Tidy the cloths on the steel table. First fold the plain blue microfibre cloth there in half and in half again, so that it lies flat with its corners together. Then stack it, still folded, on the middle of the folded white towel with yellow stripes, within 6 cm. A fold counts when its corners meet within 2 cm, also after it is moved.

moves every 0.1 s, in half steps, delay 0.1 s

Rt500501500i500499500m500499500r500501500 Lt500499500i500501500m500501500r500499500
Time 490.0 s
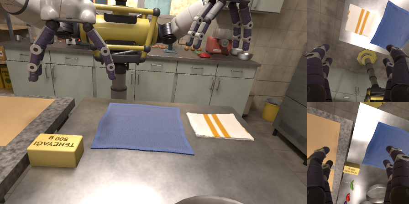C525 R437546401500600500595500531202t529383735i529616735m471616735r471384735e333475454 L567518444500600500405500469202t530617735i529383735m471383735r471617735e615453551

R504502500500496500500t500512500i500488500m500488500r500512500 L495502494500496500500t500488500i500512500m500512500r500488500
R512504501500490500500 L485506485500490500500
R519506501500484500500t500510499i500490499m500490499r500510499 L474512476500484500500t500490500i500511500m500511500r500489500
R525508500500478500500t500506499i500490499m500490499r500510499 L465514469500478500500t500494500i500511500m500511500r500489500
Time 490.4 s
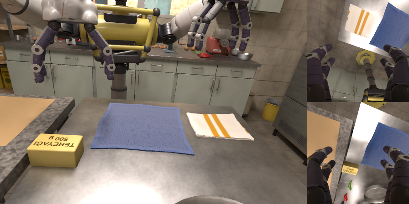C525 R439547401500600500593500536184t529395735i529605735m471605735r471395735e334476454 L565519442500600500407500464184t530605735i529395735m471395735r471605735e614453549

R528508501500478500500t500505500i500489500m500489500r500511500 L462516461500478500500t500495500i500511500m500511500r500489500
R530510502500478500500t500506500i500488500m500488500r500512500 L458518459500480500500t500495500i500511500m500511500r500489500
R533512503500478500500t500508500i500488500m500488500r500512500 L457524457499478498500t500493500i500511500m500511500r500489500e458494463
R531514499497480499500t500508500i500488500m500488500r500512500 L458524459497478499500t500492500i500511500m500511500r500489500e461494469
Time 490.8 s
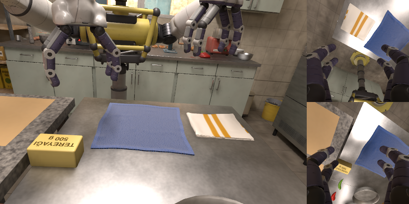C525 R445549401500600501585500552162t529403734i529591735m471591735r471409735e339477452 L556523434500600501414500448163t530597735i529409735m471409735r471591735e606453540

R530512502497478499500t500508500i500488500m500488500r500512500 L457524462496478502500t500492500i500511500m500511500r500489500e465500469
R530514502499478498500t500508500i500488500m500488500r500512500 L459526461498480501500t500491500i500511500m500511500r500489500
R532516501499478498500t500509500i500488500m500488500r500512500 L461530460497480499500t500491500i500511500m500511500r500489500
R530518500499478498500t500510500i500488500m500488500r500512500 L459532461497478499500t500491500i500511500m500511500r500489500
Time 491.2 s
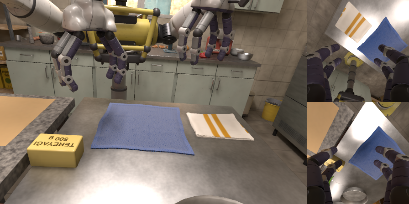C525 R452552401500600500575500566135t529415734i529575734m471575734r471425734e345480451 L547528425500600501425501434137t530586735i529423735m471423735r471577735e597452532

R529518503500478500500t500510500i500488500m500488500r500512500 L461536464496478500500t500491500i500512500m500512500r500488500
R528518501500480500500t500510500i500488500m500488500r500512500 L463538465496480500500t500490500i500512500m500512500r500488500
R530522500499480498500t500510500i500488500m500488500r500512500 L463540465498478501500t500490500i500512500m500512500r500488500
R528524501499478498500t500511500i500488500m500488500r500512500 L464542467498478501500t500491500i500512500m500512500r500488500e467510472
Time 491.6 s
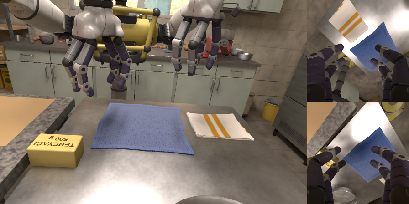C525 R459556402500600501563500578107t529428734i529560734m471560734r471440734e351482449 L539536417500600501437501422110t530573735i529438735m471438735r471562735e589455524

R523524501499478498500t500512500i500488500m500488500r500512500 L467544468496478502500t500489500i500512500m500512500r500488500e472508476
R524524503497478499500t500512500i500489500m500489500r500511500 L471548470496478500500t500489500i500512500m500512500r500488500
R522526502497478499500t500512500i500495500m500495500r500505500 L473552474497478499500t500488500i500506500m500506500r500495500
R518530500500478500500t500512500i500496500m500496500r500504500 L475554475498478501500t500488500i500506500m500506500r500494500
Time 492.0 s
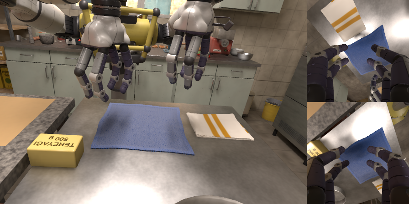C525 R464561402500600500548500588077t529443734i529546735m471546735r471454735e355485448 L532546410500600501452501412081t530559735i529452735m471452735r471548735e581458517

R515530499500478500500t500506500i500499500m500499500r500501500 L479556477498480501500t500487500
R516530501499478498500t500506499i500487498m500487498r500513498 L482558482498480501500t500496499i500508499m500508499r500492499
R515532503499478498500t500505500i500499500m500499500r500501500 L483560484496478500500t500488497i500520495m500520495r500480495
R509534500499480498500t500510498i500488497m500488497r500512497 L486560487496478500500t500497500i500499500m500499500r500501500
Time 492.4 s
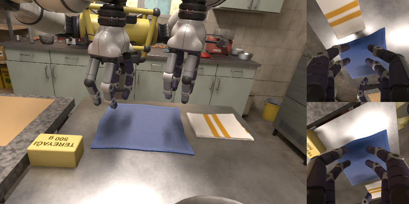C525 R468568402500600500532500595060t529454734i529539734m471539734r471461734e358490446 L527559405500600501468501405062t530547734i529460734m471460734r471541734e576463511

R506534499499478498500t500501501i500506501m500506501r500494501 L491562491498478501500e494514489
R504534500500478500500 L495564494498478501500
R504530503500478500500t500497501 L495554496498478501500
R503522501499478498500 L499542498498478501500e515528490
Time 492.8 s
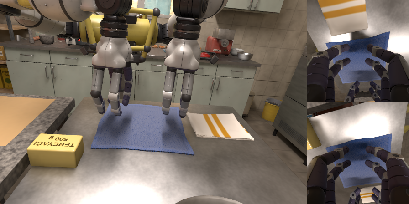C525 R469575403500600501516499599060t529457735i529542734m471542734r471458734e359494445 L525573403500600500485500401061t530544735i529457735m471457735r471543735e574467508

R500512500499480498500 L497526499498480501500e519526492
R500508500500484500500 L500516500498484501500
R501506502500488500500 L500508500500490500500
L502500499500496500500
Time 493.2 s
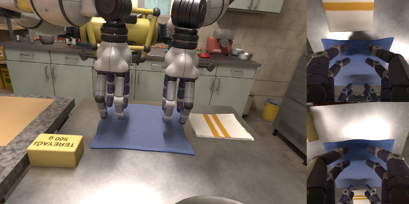C525 R469578402500600500501500600062t529456734i529544735m471544735r471456735e359497444 L525578403500600500499500400061t530544735i529457735m471457735r471544735e576472506

R500500500
L500500500
hold
hold
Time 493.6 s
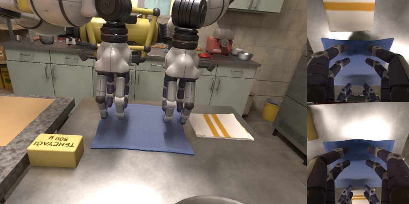C525 R469578403500600500500500600062t529456734i529544735m471544735r471456735e359497444 L525578402500600500500500400061t530544735i529457735m471457735r471544735e576472506

R503518501 L500516500
R504534503 L500534500
R503544501 L500544500
R502540499 L500540500
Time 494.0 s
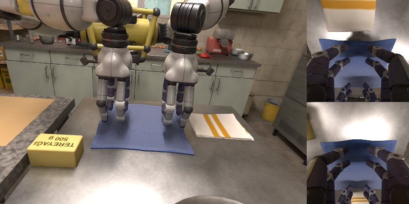C525 R470583403500600500500500600062t529456734i529544735m471544735r471456735e359499444 L525583402500600500500500400061t530544735i529457735m471457735r471544735e576473505

R502526499 L501526502
R500516500 L501516502
hold
R500502500 L500502500
